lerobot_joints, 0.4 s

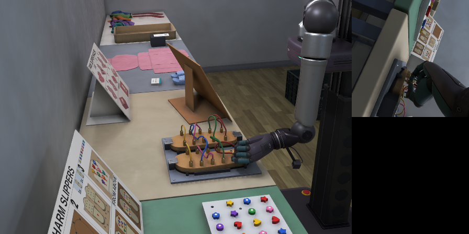R joints -64 84 -3 87 67 -69 -84, 472 326 50, 73 -59 -34, 64 77 3, 0, tips 15 36 106, 18 56 108, 7 45 63, -10 44 56, -22 42 50. Torso joints 825. Base. Camera 760 1370 689, -9 -90 -42, -99 12 -4
{"j1.pos": -63.9, "j2.pos": 83.7, "j3.pos": -2.6, "j4.pos": 87.0, "j5.pos": 66.9, "j6.pos": -69.1, "j7.pos": -83.8, "grip.pos": 0, "thumb_x.pos": 14.6, "thumb_y.pos": 35.6, "thumb_z.pos": 106.1, "index_x.pos": 18.5, "index_y.pos": 56.4, "index_z.pos": 107.7, "middle_x.pos": 6.7, "middle_y.pos": 45.2, "middle_z.pos": 62.8, "ring_x.pos": -10.1, "ring_y.pos": 43.5, "ring_z.pos": 55.5, "little_x.pos": -22.0, "little_y.pos": 41.9, "little_z.pos": 50.4, "t1.pos": 824.6, "forward.pos": 0.0, "left.pos": 0.0, "turn_left.pos": 0.0}

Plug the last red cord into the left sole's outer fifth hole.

{"j1.pos": -64.2, "j2.pos": 84.0, "j3.pos": -2.3, "j4.pos": 86.6, "j5.pos": 67.3, "j6.pos": -69.3, "j7.pos": -84.1, "grip.pos": 0, "thumb_x.pos": 17.6, "thumb_y.pos": 50.8, "thumb_z.pos": 97.9, "index_x.pos": 22.0, "index_y.pos": 40.9, "index_z.pos": 96.2, "middle_x.pos": 6.6, "middle_y.pos": 45.2, "middle_z.pos": 62.2, "ring_x.pos": -10.2, "ring_y.pos": 43.8, "ring_z.pos": 55.3, "little_x.pos": -21.4, "little_y.pos": 41.1, "little_z.pos": 50.9, "t1.pos": 824.5, "forward.pos": 0.0, "left.pos": 0.0, "turn_left.pos": 0.0}
